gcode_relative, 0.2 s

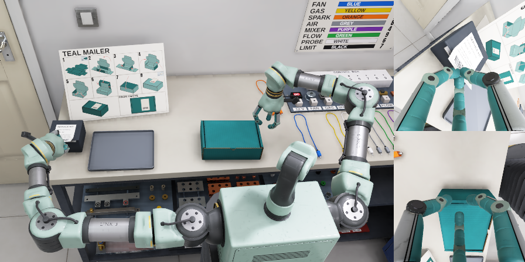R 534 -134 947, 3 -1 -100, -82 56 -3, 30, tips 0 -23 147, 20 11 147, -20 11 147. L 514 653 915, 76 -5 -64, 64 -4 77, 0, tips 0 9 147, 6 -3 146, -6 -4 146. Base. Camera -453 302 1977, 68 -11 -73, -12 -99 4

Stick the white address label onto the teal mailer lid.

T1 G91 G1 X0.0 Y0.0 Z0.0 A0.0 B0.0 C0.0 S29.5
T2 G91 G1 X2.8 Y-0.7 Z32.1
T2 M100 (thumb) 0.0 -1.0 -0.3
T2 M100 (index) -1.6 0.7 -0.4
T2 M100 (middle) 2.1 1.7 -0.3
